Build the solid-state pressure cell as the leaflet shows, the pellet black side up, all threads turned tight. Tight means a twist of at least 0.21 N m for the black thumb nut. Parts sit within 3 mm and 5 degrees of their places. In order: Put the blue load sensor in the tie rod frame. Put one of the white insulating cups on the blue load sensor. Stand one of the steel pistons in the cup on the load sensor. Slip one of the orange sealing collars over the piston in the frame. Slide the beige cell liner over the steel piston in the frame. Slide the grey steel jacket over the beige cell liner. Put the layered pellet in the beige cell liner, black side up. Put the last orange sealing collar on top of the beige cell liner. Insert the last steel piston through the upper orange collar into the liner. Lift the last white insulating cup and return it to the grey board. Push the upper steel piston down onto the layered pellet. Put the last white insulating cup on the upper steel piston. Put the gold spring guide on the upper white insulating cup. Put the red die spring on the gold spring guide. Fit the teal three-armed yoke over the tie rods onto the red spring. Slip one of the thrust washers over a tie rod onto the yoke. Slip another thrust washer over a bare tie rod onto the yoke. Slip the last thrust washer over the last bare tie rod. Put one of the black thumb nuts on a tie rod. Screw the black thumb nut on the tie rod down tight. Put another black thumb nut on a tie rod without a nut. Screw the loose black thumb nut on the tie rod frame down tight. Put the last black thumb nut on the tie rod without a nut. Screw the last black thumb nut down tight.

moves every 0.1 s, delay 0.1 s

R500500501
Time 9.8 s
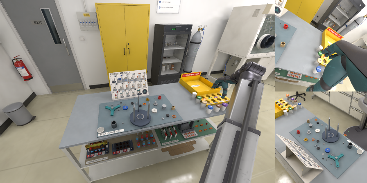C534 R629601401500600500505500600093t515490622i521603619m504605623r487605619l472601598e618561355

Rm500499500
Ri498500500m500485501r500493502l500498501
Ri496500500m500461494r500464501l501481507
Ri495500500m501442477r501442485l504457503
Rm502448465r503438464l509439482
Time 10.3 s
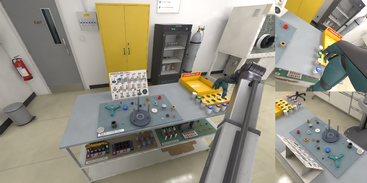C534 R629601401500600500505500600081t515490622i518603619m504568618r487572621l473583605e618561355

Rm502469470r504460461l509450468
Ri499500500m501488483r503482471l507473470
Rm501496493l503492483
Rr500498494
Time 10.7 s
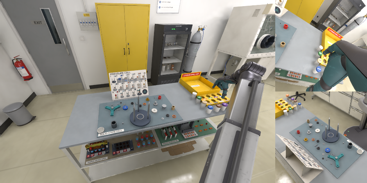C534 R629601401500600500505500600065t515490622i516603619m506537588r491532581l481533574e618561355

R493500503t500504500i500497501l501499497
R482500506t500508500i500494502r500500498
R469500510500500499500t500510500i499491503
R458500513t500502500i500499500
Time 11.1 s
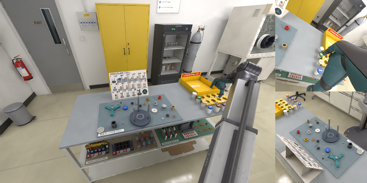C534 R621601403500600500505500600055t515497622i516598620m506536587r491531578l481532571e611561357

R451500515500500499500t500517501i500484503m500499498r500500497l501500498
R449500516500500499500t500501500i500499500m499500500r500500499l501500500
R450500516500499499500t500503500i500497501
R450500516500499499500t500497499m500501501r500500501
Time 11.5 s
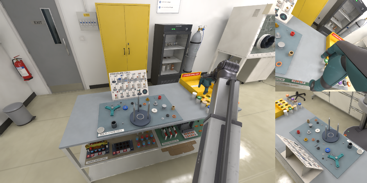C534 R600601410502600500505500600045t515503623i515592622m506536586r491531577l482532570e592562362

R449500516500500499500
R451501515
R451501515500500499500
R450500516
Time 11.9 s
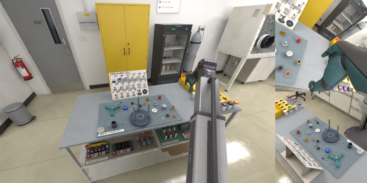C534 R578601416504600500505500600046t515503622i515592622m506536587r491531578l482532571e572562367

R450500516500499499500
R450500516
R450501516
R450502515500500500500
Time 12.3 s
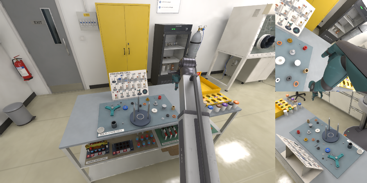C534 R556601422506600500504500600046t515503622i515592622m506537587r491531578l482532571e553562373

R450504515500500499500
R452506515
R452510515500499499500
R453513515500499499500
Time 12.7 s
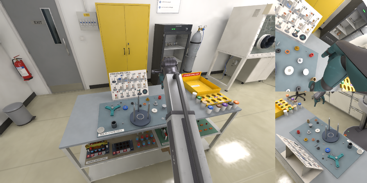C534 R531604429508600499504500600046t515503622i515592622m506537587r491531578l482532571e534564379

R454517515500500499500
R455519514500500499500
R455523514500499499500
R456525514500499499500
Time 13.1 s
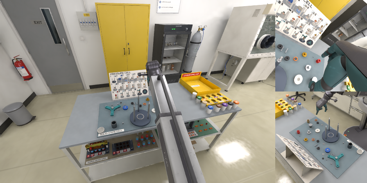C534 R511613435510599499504501600046t515503622i515592622m506537587r491531578l482532571e516571385

R458527513500500498500
R459528512
R459528513501499499500
R459528513501499499500
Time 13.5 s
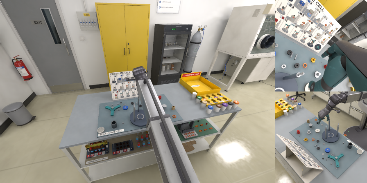C534 R494624440513599499503500600046t515503622i515592622m506537587r491531578l482532571e498581390

R460528512500500499500
R460528513500500499500
R459529513500499498500
R460529512
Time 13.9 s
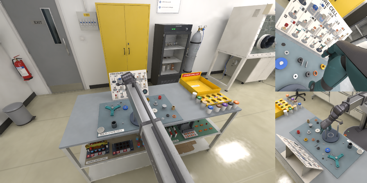C534 R476637446516599499503500600046t515503622i515592622m506537587r491531578l482532571e481592396

R465531511500500499500
R470534509500500499500
R479537506
R492541503
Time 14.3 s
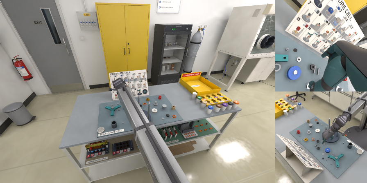C534 R463652449518598499503500600046t515503622i515592622m506537587r491531578l482532571e468605400

R500542501
R501543500
R501536500
R501526500
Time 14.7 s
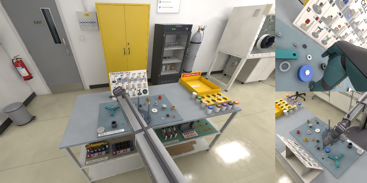C534 R462670449518598499503500600046t515503622i515592622m506537587r491531578l482532571e468620400

R501515500
R501506500
hold
hold
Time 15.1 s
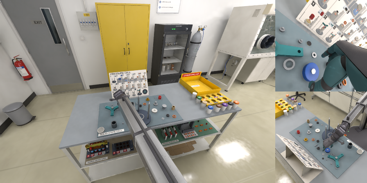C534 R462674449517598499503500600046t515503622i515592622m506537587r491531578l482532571e468624400

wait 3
R502499501
hold
R501499500
hold
hold
R501506499t500502500i500498500
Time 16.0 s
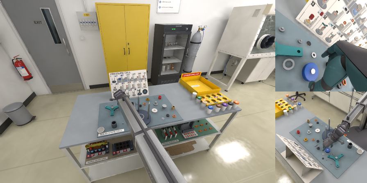C534 R462674449517598499503500600046t515503622i515592622m506537587r491531578l482532571e468624400

R502512497t500505500i500495501
R502515497i500497501
R501514499i500499500
R501510500t500502500i500497500
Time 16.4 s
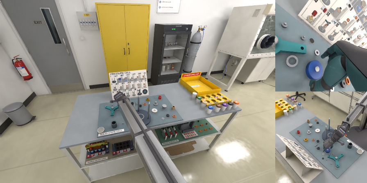C534 R463680448517598499503500600040t515508622i516589622m506537587r491531578l482532571e469629399

R501507500i500495501
Rt500502500
Ri499493500
Rt500502500
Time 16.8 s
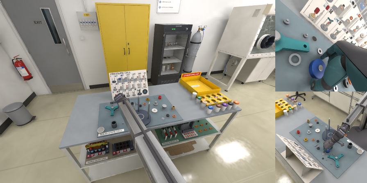C534 R463682448517598499503500600035t515509622i515583623m506537587r491531578l482532571e469630399

Rt500502500i500495500
Rt500502500i500495500
Rt500503500i500494500
Rt500504500
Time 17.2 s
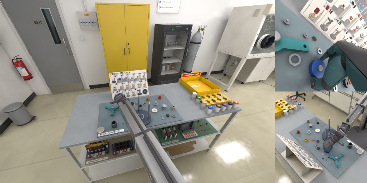C534 R463681448517598499503500600030t515512622i515577623m506537587r491531578l482532571e469630399

Rt500503500i499500500
Rt500504500i500496500r500500499l501500500
Rt500509499i501491500m500498496r500499496l501500497
Rt501512498i502486499l502499496
Rm500498496r500499496
R501498500t501516498i502484498m500498496r500499496l502500496
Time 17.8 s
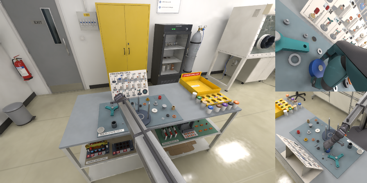C534 R463681448517598499503500600026t515514622i515575623m506535583r492531575l482531567e469630399

R502489499500499500500i501484498m500498496r500499496l502499496
R504477497500498500500t501516497m500499496r500499496
R510465492500494500500m500499496r500499496l501499496
R517457487500490500500m500499496r500499496l501500497
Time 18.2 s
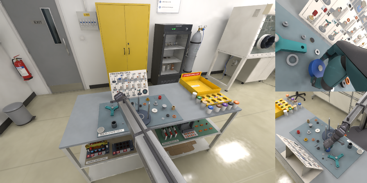C534 R464675447517598500500500600025t515514622i515575623m506533579r492529572l484530563e471623396

R522454482500488500500m500499496r500499496l500500497
R524456481500487500500m500499496r500499496l500500498
R524457480499486500500m500499496r500499496l500500498
R524458480499486500500
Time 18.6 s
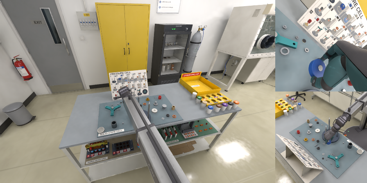C534 R473656440517598504481500598024t515514622i515575623m507532574r492528568l483530559e485606388

R524458480500485500500t500515497m500500497r500500497l501501499
R526457480500485500500
R526458480499486500500
R526461479499487500500
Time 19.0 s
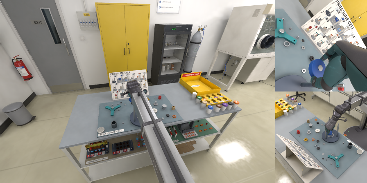C534 R483637431516598507460500592024t515514622i515575623m507532571r492528565l483531557e500591379

R529465477500487500500m500501499r500501498
R530472476500488501500
R525498480499492501500
R518526487499497500500
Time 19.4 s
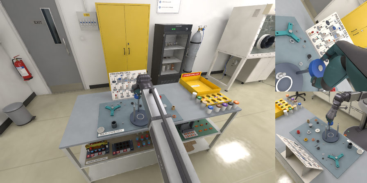C534 R495624421514598511443499582025t515514622i515575623m507533570r492529565l484531557e514584371

R510540494499499499500
R504542498
R501543500
R501543500
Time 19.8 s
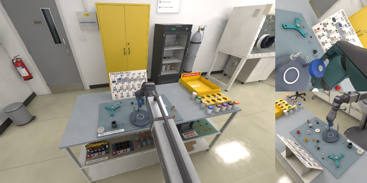C534 R498642418515598510442500581025t515514622i515575623m507533570r492529565l484531557e516599369

R501541500
R501541500
R501541500
R501539500
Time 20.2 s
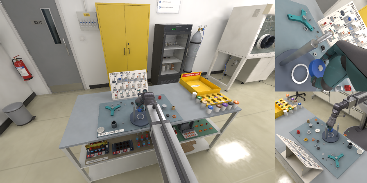C534 R498661418515598510442500581025t515514622i515575623m507533570r492529565l484531557e516615368

R501531500
R501521500
R501510500
hold
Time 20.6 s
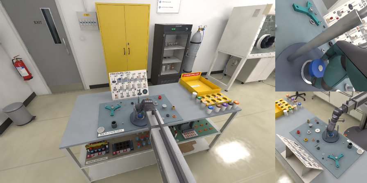C534 R498674418515598510442500581025t515514622i515575623m507533570r492529565l484531557e516624368

hold
R501499500
R501501499
R502502498
R502502498499500501500
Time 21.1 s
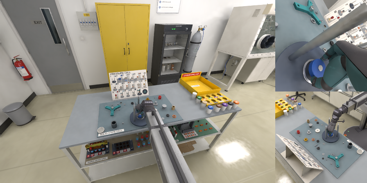C534 R499674417515598510442500581025t515514622i515575623m507533570r492529565l484531557e516624368

R501503498t499515498i502484498r499500498
R501504499
R501504500
R501504501
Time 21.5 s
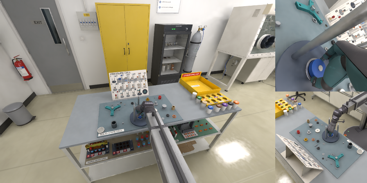C534 R499676417514599509442500581025t514514622i515575623m507533570r492529565l483531557e516626367

R501504500
hold
R501499501t502516497
R501499501
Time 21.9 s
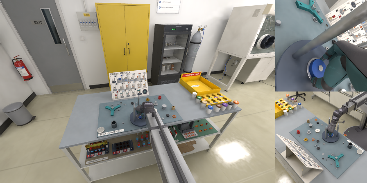C534 R499677417514599509442501581025t513514622i515575623m507533570r492529564l483531557e516626368

hold
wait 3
Rt501508499i501492499r500500499l500500501
R501499500t500499500i500501500r500500499l500500499
Rr499500500l501500500
